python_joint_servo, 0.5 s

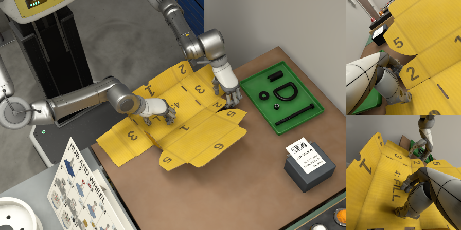R joints 50 19 -82 93 39 -44 19, 517 132 19, 0 0 -100, 31 95 0, 49, tips 13 18 135, 25 83 136, 7 84 135, -11 84 132. L joints 7 27 -9 101 20 -68 21, 585 372 23, -5 -7 -100, -100 -6 5, 50, tips 13 -18 134, 25 -84 135, 7 -84 135, -11 -85 131. Torso joints 852. Base. Camera 1428 -325 1646, -46 27 -85, 57 82 -5
right.servo_j([0.866, 0.333, -1.424, 1.623, 0.688, -0.773, 0.329])
right.gripper.move(0.049)
right.move_thumb(0.013, 0.018, 0.135)
right.move_index(0.025, 0.083, 0.136)
right.move_middle(0.007, 0.084, 0.135)
right.move_ring(-0.011, 0.084, 0.132)
left.servo_j([0.116, 0.468, -0.163, 1.762, 0.348, -1.193, 0.368])
left.gripper.move(0.050)
left.move_thumb(0.013, -0.018, 0.134)
left.move_index(0.025, -0.084, 0.135)
left.move_middle(0.007, -0.084, 0.135)
left.move_ring(-0.011, -0.085, 0.131)
torso.move(0.852)
base.move(0.000, 0.000, 0.000)

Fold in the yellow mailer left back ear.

right.servo_j([0.857, 0.328, -1.429, 1.607, 0.682, -0.767, 0.326])
right.gripper.move(0.052)
right.move_thumb(0.014, 0.018, 0.134)
right.move_index(0.026, 0.089, 0.136)
left.servo_j([0.008, 0.481, -0.113, 2.002, 0.433, -1.241, 0.374])
left.move_thumb(0.013, -0.017, 0.134)
left.move_middle(0.007, -0.085, 0.135)
left.move_ring(-0.011, -0.084, 0.131)
